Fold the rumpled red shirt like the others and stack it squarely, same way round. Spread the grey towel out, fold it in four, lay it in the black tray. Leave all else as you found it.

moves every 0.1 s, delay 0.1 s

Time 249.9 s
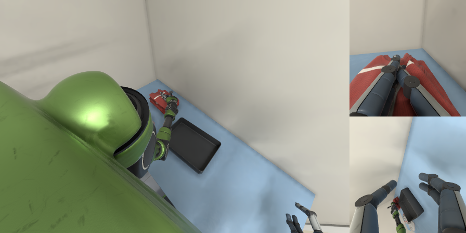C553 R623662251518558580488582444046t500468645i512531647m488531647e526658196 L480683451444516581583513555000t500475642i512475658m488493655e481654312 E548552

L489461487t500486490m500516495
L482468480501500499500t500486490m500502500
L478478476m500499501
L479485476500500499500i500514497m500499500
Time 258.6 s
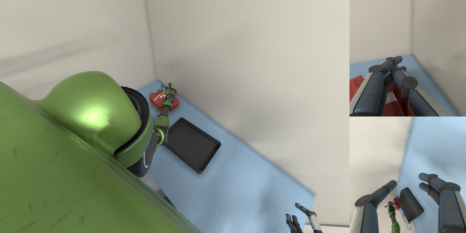C553 R623662251518558580488582444046t500468645i512531647m488531647e526658196 L481679469455517588589511544000t500471638i512480652m488490649e481645329 E548552

L500505499
L500504499
L500504499
L500504498t500495496i500507499m500499501
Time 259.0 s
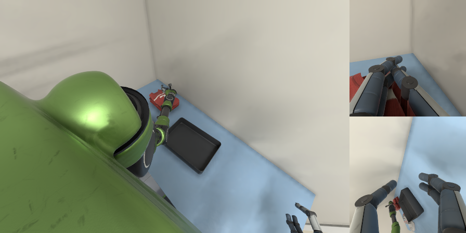C553 R623662251518558580488582444046t500468645i512531647m488531647e526658196 L481681469455517588589512544000t500471638i512480652m488490649e481645330 E548552

L500504498t500494495i500508500m500499502
L500504498t500493494i500509501m500499503
L500504499t500492494m500500503
L500504499i500510500
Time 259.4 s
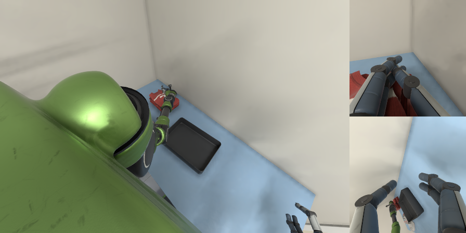C553 R623662251518558580488582444046t500468645i512531647m488531647e526658196 L481683469455517588589512544000t500471639i512479654m488490652e481644330 E548552

L500504499t500490493
L499505498t500491493m500501501
L499505498i500510499
L499504498m500501501
